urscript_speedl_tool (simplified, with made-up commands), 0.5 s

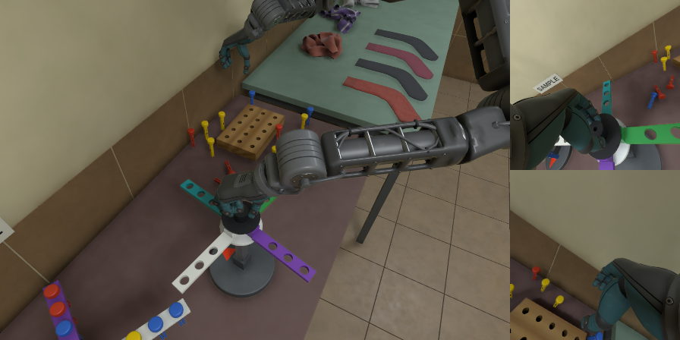R -55 549 962, 0 100 0, -88 0 48, 60, tips 15 9 124, 21 84 125, 4 84 125, -12 85 122. L -21 548 386, 0 100 0, 97 0 -25, 26, tips 15 -25 124, 24 -66 126, 6 -67 125, -11 -43 56. Base. Camera 797, 1 74 67, 100 -2 0

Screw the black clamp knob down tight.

right: speedl(in_tool([0.000, 0.000, 0.000, 0.00, 0.00, 0.00]), a=5)
right: rq_move(96)
right: set_thumb([0.000, 0.000, 0.000])
right: set_index([0.000, 0.000, 0.000])
right: set_middle([0.000, 0.000, 0.000])
right: set_ring([0.000, 0.000, 0.000])
left: speedl(in_tool([-0.001, -0.001, 0.000, 0.00, -0.02, 1.71]), a=5)
left: rq_move(224)
left: set_thumb([0.000, 0.000, 0.000])
left: set_index([0.000, 0.000, 0.000])
left: set_middle([0.000, 0.000, 0.000])
left: set_ring([0.000, 0.000, 0.000])
set_base([0.000, 0.000, 0.000])
